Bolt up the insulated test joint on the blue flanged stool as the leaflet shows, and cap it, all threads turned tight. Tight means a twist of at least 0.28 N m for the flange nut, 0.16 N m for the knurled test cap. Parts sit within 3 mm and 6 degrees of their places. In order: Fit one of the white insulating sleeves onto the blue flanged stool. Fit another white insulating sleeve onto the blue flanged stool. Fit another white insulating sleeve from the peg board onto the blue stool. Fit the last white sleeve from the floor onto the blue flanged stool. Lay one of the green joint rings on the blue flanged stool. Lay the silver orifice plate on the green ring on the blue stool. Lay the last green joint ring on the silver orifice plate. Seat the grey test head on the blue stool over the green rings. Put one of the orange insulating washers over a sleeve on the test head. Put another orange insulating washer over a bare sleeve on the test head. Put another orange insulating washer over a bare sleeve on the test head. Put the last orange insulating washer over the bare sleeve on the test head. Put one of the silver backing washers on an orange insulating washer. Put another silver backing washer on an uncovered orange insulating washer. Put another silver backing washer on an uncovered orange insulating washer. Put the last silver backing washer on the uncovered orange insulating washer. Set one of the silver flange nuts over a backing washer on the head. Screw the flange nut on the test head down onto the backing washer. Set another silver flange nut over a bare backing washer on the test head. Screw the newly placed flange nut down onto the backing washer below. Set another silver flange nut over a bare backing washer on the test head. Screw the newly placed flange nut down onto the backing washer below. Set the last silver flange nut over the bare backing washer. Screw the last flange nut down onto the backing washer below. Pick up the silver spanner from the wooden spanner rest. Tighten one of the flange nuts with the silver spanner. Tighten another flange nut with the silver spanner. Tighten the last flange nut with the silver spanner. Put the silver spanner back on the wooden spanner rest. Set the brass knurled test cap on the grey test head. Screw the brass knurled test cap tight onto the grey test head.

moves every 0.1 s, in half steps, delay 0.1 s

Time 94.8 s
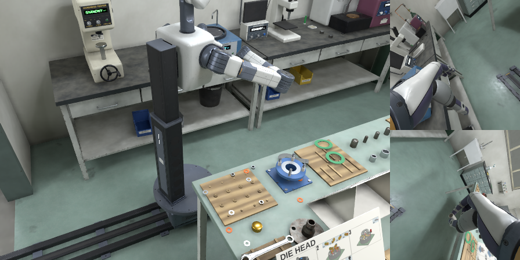C537 R598728661518593468587500549003t515533624i516560626m507544567r490541559l478540554e607688591 L537723742500600500408500462096t515512623i521394624m504394625r487393622l472396602e443715738

B531493500
B540490500
B537490500
B524494500
B508498497
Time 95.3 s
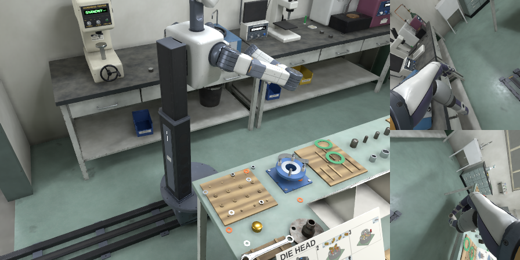C537 R613728668518593468587500549003t515533624i516560626m507544567r490541559l478540554e620688597 L551723748499600500408499462096t515512623i521394624m504394625r487393622l472396602e456715743

B499500489
B498501476
B499501463
B500500451
B500500441
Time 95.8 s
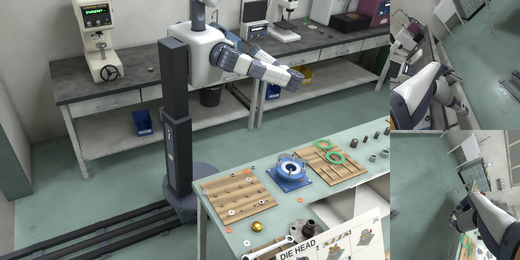C537 R615727661517593467590499544003t515533624i516559626m507544567r490541559l478540554e620688590 L558722745500600500406500467096t515512623i521394624m504394625r487393622l472396602e465715746

B501500433
L495496497 B500500426
B500500421
B500500420
B501500419
